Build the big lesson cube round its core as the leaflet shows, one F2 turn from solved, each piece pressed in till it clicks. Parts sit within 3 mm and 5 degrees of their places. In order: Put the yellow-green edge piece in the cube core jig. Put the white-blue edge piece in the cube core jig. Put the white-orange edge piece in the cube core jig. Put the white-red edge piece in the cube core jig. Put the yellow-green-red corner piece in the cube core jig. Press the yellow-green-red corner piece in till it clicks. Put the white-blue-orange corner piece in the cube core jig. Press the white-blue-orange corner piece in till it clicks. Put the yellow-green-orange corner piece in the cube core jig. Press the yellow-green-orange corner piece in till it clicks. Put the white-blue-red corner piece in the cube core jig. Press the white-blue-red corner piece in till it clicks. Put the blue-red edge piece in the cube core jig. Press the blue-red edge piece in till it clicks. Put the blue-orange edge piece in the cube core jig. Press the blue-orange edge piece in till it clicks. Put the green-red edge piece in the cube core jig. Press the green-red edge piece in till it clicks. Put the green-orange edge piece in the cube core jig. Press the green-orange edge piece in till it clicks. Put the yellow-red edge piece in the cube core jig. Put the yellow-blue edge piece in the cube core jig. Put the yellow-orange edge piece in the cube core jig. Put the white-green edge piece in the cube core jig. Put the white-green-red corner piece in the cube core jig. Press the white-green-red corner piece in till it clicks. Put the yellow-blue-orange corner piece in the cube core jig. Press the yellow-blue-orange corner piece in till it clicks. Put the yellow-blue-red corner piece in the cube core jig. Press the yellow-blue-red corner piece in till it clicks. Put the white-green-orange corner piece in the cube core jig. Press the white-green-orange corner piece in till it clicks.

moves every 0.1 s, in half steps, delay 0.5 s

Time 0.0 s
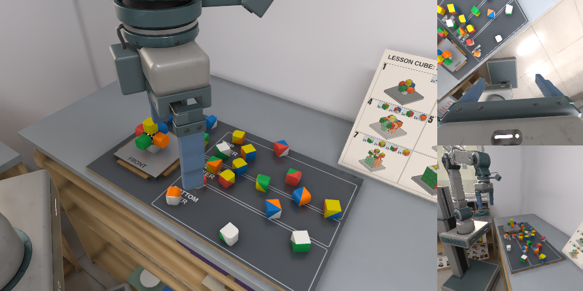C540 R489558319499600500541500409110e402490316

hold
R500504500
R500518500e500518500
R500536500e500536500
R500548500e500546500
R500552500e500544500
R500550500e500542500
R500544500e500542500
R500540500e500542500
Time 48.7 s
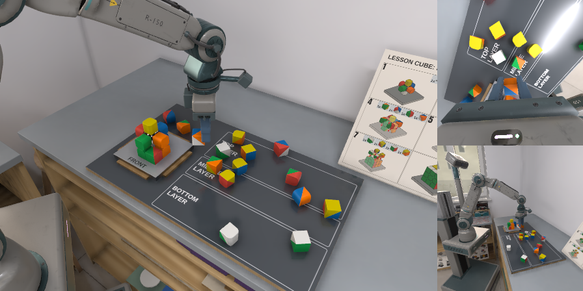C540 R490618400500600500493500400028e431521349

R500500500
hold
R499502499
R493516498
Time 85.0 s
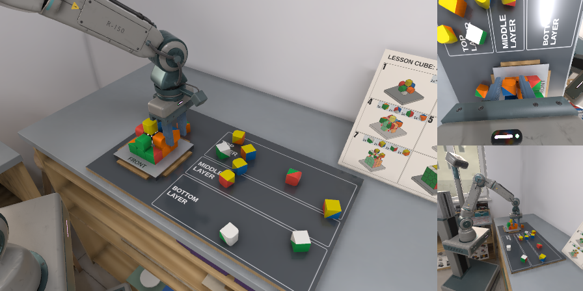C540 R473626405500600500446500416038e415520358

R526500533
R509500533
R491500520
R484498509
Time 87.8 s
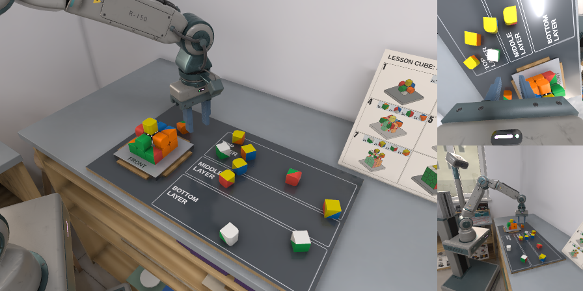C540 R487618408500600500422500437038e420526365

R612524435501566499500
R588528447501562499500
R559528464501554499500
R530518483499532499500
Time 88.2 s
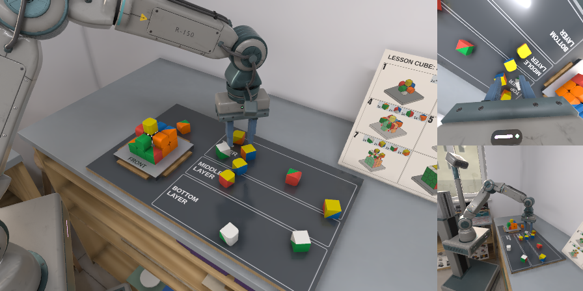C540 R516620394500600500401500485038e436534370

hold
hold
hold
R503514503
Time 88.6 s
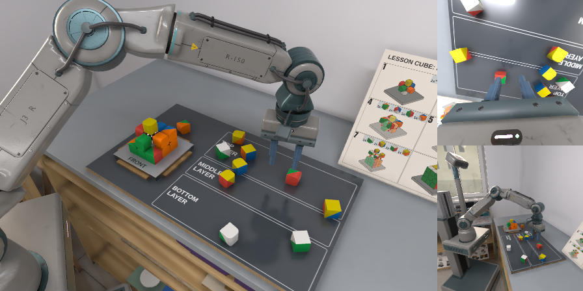C540 R537624382500600500404500528038e454547370

R503530506501498499500
R503542506
R500540503
R500530500
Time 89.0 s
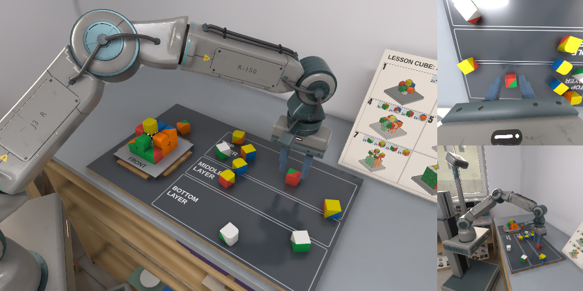C540 R543627378500600500411500546038e457551370

R500518500
R500508500
hold
hold
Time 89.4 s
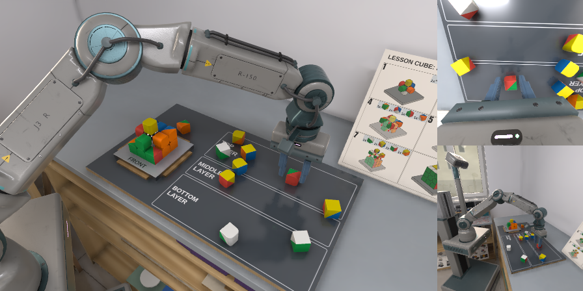C540 R543632379500600500411500545038e458552371

R500498500500500500462
hold
hold
hold
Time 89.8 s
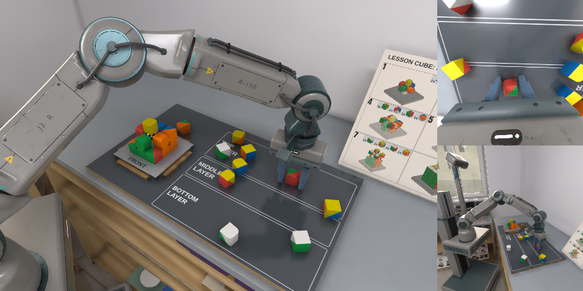C540 R543637379500600500411500545038e459554372

hold
hold
R499476499
R494452500500494500500
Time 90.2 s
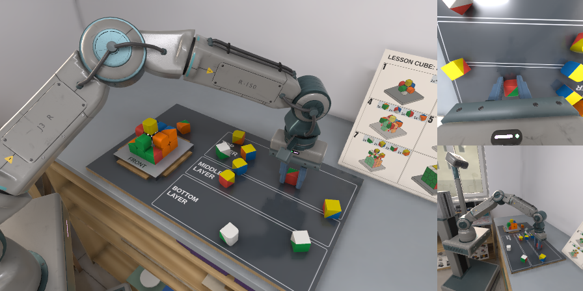C540 R543637379500600500411500545028e459554372

R472442502500474500500e469464496
R442446505499454501500
R412454509499442501500
R391460509499440501500
R379470512499442501500
R377474512499444501500
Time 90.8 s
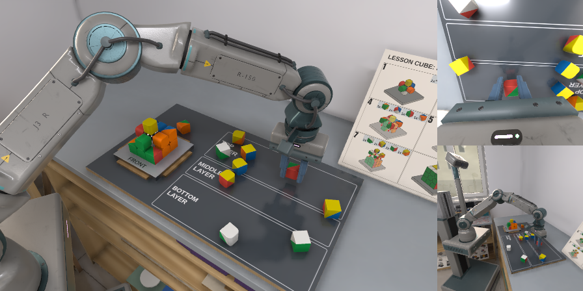C540 R542631379501600500409500542028e458552371

R377480512499446501500
R376482515500446500500
R375486516500446500500
R375488516500446503500
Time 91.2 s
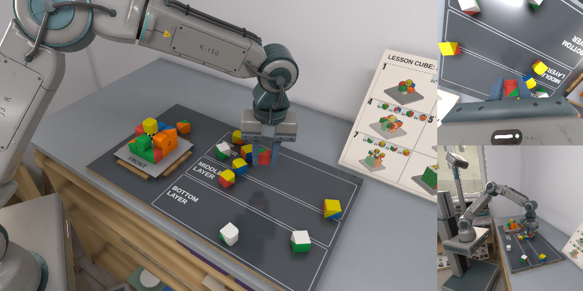C540 R523622381500600500400500501028e443537368

R378492519500444503500
R383498522499440501500
R407504521499444501500
R436508519499454501500
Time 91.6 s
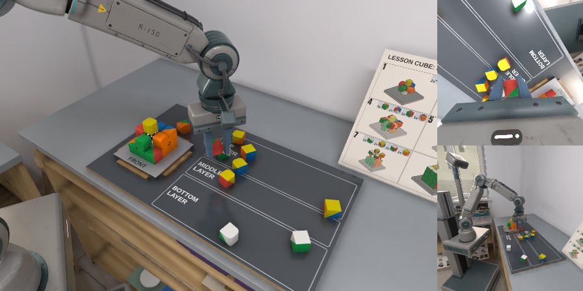C540 R496617384501600500408501461028e423522358

R468506513500474500500
hold
hold
hold
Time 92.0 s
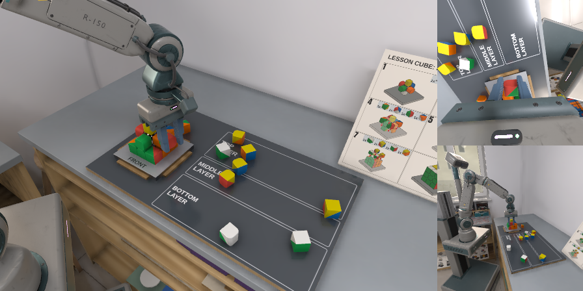C540 R471616388500600500432500427028e411514343

R500500500
R500502500
R500518508
R500534514
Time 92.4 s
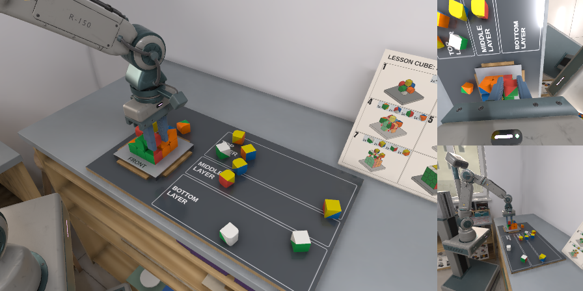C540 R465617390501600500445500417028e409513339

R500538514
R500530511
R500520506
R500514503500498500510
R500506503
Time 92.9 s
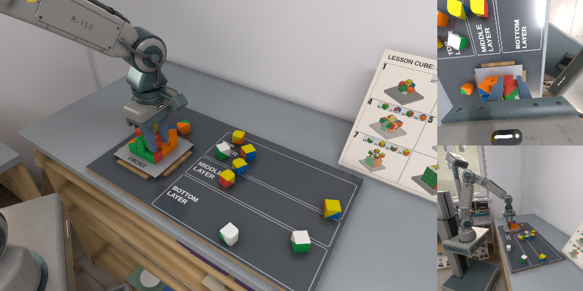C540 R465620391500600500445500417028e409513340

R501502501500500500500
R500500500
hold
hold
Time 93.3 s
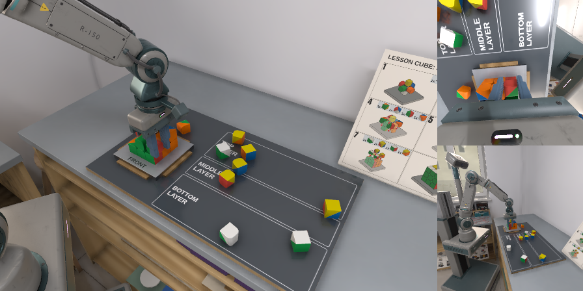C540 R465626393500600500445500417028e410515346

R507500490
R510498482
R499498470
R483500467
R477500481
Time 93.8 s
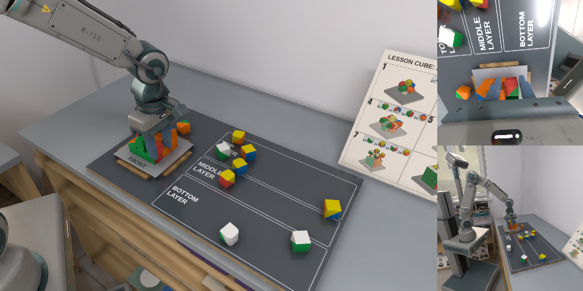C540 R465626393500600500445500416038e411515347

R479500501
R484500509
R490500510
R499496501
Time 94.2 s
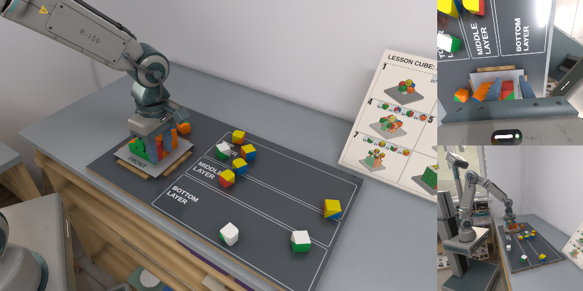C540 R465626389500600500445500416038e411515345

R504490499
R503470497
R497456500
R483468511
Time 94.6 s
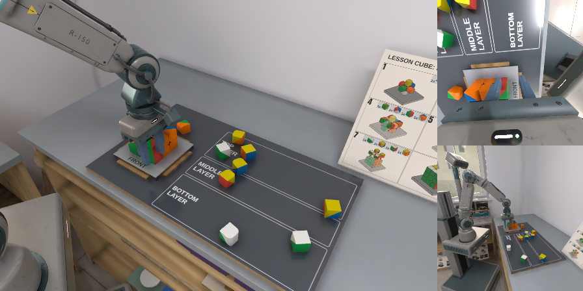C540 R461626388500600500445500416038e409514341

R471492522
R477508516
R491514505
R500518500
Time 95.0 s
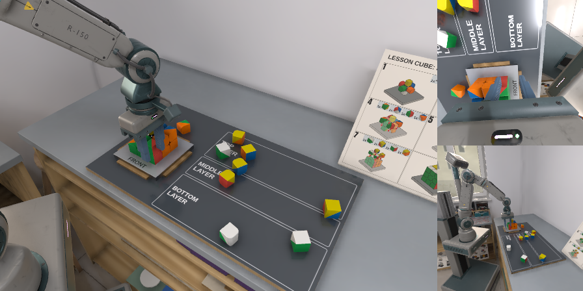C540 R462623388500600500445500416038e409513339

R501518501
hold
hold
R501486504499504501500
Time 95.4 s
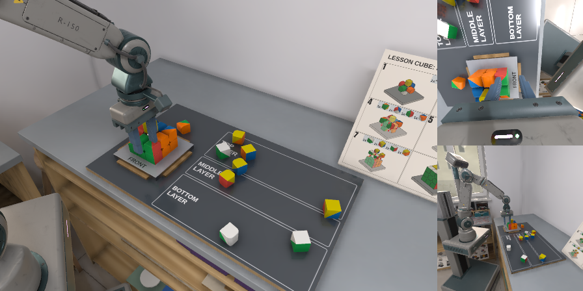C540 R457620391500600500445500416038e407512337

R505456511497508503500
R520436536499514501500
R535440563500522500500e498510551
R551472595500526500500
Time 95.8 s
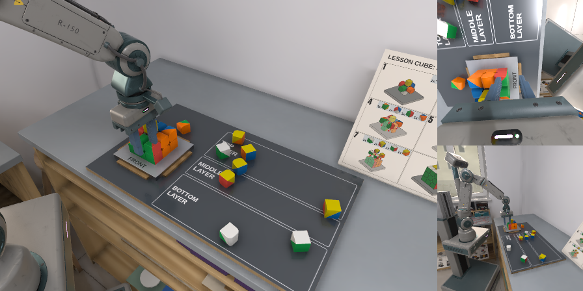C540 R457621391501600501445501416038e408512338

R559506612500526500500
R562540612500526500500
R555560602500526500500
R540568575501524499500
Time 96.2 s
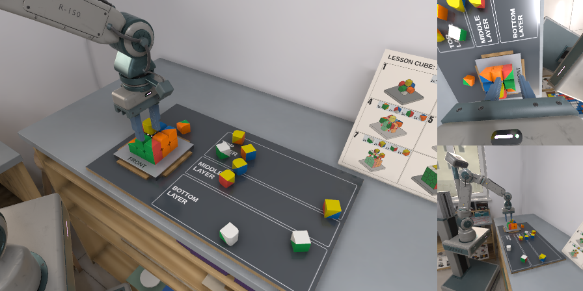C540 R460612396500600500439500421038e407512337

R526566545501520499500
R511540517
hold
R501500499
